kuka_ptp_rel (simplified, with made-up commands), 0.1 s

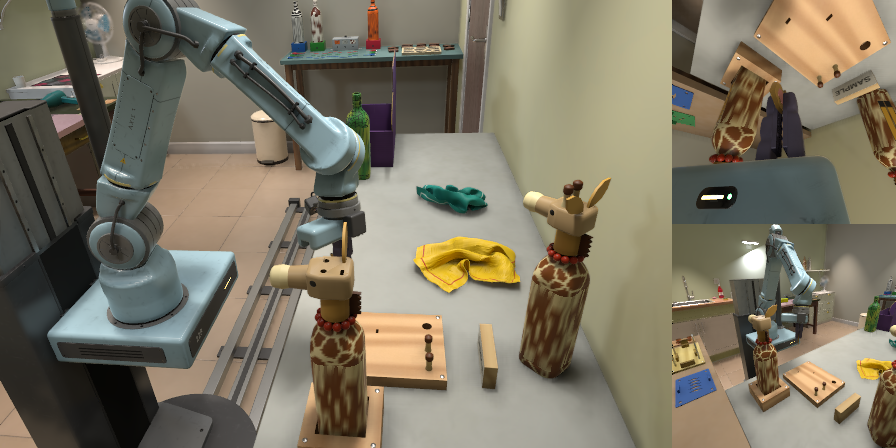R joints -8 19 -19 113 -18 51 17, 502 -89 210, 7 -17 -98, 61 79 -10, 3. Torso joints 437. Camera 603 -761 666, -14 86 -49, 99 13 -6

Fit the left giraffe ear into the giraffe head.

PTP_REL {A1 0.52, A2 -1.06, A3 0.58, A4 -0.59, A5 -1.31, A6 1.09, A7 -3.86}
GRIP(0.0)
